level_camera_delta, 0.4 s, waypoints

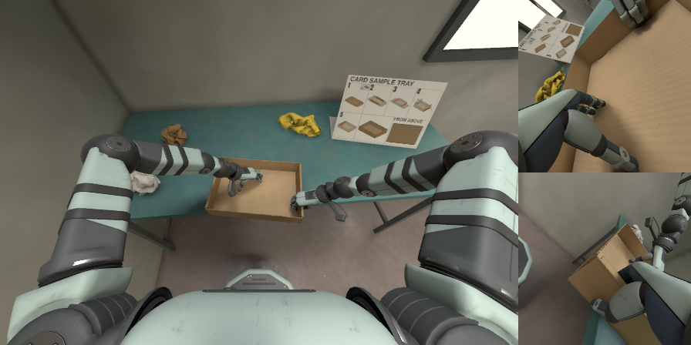R 155 646 278, -12 99 1, -99 -12 9, 8, tips 12 28 103, 15 48 103, 3 49 103, -11 49 100. L -38 654 396, 2 100 2, -89 3 -46, 81, tips 13 13 102, 17 -86 105, 3 -94 103, -10 -90 103. Base. Head 0 55. Camera 1465, 0 82 58, 100 0 0

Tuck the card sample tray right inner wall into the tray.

R499503502500500500493t504537479i502482492m500494498r501494498 L495515497498500502495t500487503i500503501m500506502r500500500 B500500500
